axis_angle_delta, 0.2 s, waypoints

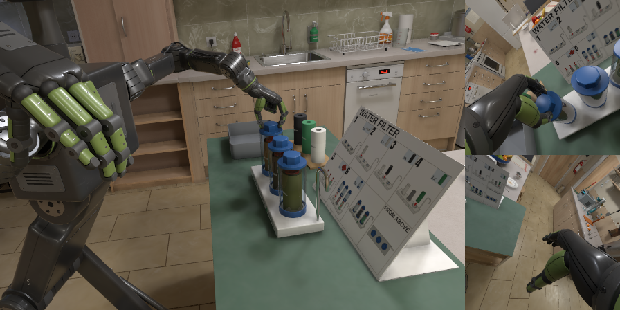R 309 -382 462, 0 0 -100, 100 0 0, 96, tips 15 -12 123, 21 106 124, 4 106 125, -13 107 122, -28 104 102. L 437 377 214, 1 -2 -100, -96 -27 0, 39, tips 16 -19 124, 24 -73 125, 6 -75 125, -10 -43 56, -22 -42 50. Base. Camera 543 -652 595, -21 88 -42, 98 19 -9

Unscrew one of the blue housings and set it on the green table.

right position: 0.0 0.0 0.0
left position: -0.1 0.2 0.0; rotation: 0.01 0.02 1.00 24.5; gripper: 2.5; thumb: 0.1 -1.5 -0.3; index: -0.1 0.9 -0.2; middle: 0.0 1.0 -0.3; ring: 0.0 -0.1 0.0; little: 0.0 0.0 0.0
base: 0.0 0.0 0.0
